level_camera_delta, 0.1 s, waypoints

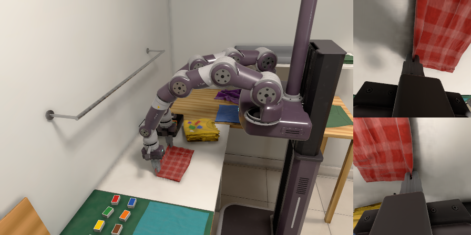R -73 774 1127, 10 99 -3, -95 11 28, 3. L -130 774 926, 11 99 -3, 95 -11 -28, 3. Base. Camera 1565, -2 48 88, 100 5 0

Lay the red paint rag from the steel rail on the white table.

R492506502500500500501 L492506502500500500497 B500500500
